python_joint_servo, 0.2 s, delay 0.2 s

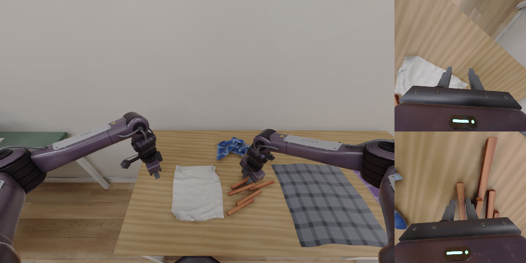R joints 78 42 -110 83 -61 -6 15, 490 -249 839, 0 0 -100, -90 -43 0, 25. L joints 70 41 -82 92 -84 -15 79, 481 190 923, 0 0 -100, 86 50 0, 40. Torso joints 818. Base. Head 0 45. Camera 138 0 1532, 70 0 -71, 0 -100 0
right.servo_j([1.363, 0.740, -1.920, 1.453, -1.065, -0.098, 0.266])
right.gripper.move(0.025)
left.servo_j([1.217, 0.721, -1.439, 1.599, -1.469, -0.269, 1.376])
left.gripper.move(0.040)
torso.move(0.818)
base.move(0.000, 0.000, 0.000)
head.move(-0.002, 0.786)

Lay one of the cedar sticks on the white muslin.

right.servo_j([1.363, 0.739, -1.920, 1.452, -1.067, -0.096, 0.265])
right.gripper.move(0.015)
head.move(-0.001, 0.786)
